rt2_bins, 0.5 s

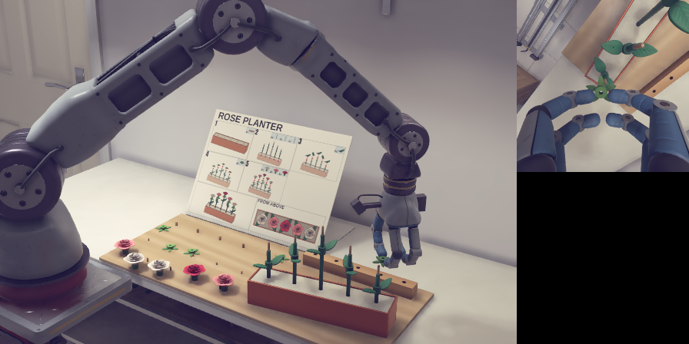R 688 -471 154, 1 -1 -100, 70 72 0, 16, tips 19 -18 131, 18 15 131, -18 11 130, -18 -12 130. Base. Camera -416 -927 802, 76 53 -37, 57 -82 0

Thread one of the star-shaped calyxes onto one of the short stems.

0 129 134 121 127 130 128 230 128 128 128 128 128 128 128 128 128 128 128 128 128 128 128
